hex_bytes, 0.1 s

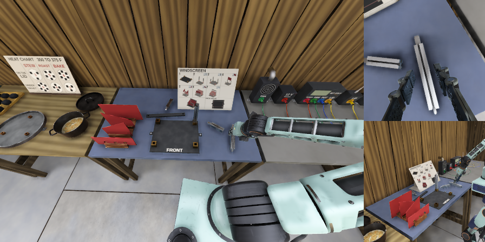R 314 662 384, 10 91 39, 97 0 -24, 44. Head 11 54. Camera 727, 0 81 59, 100 0 0

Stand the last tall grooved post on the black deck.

7F7801812800800800AE4800800
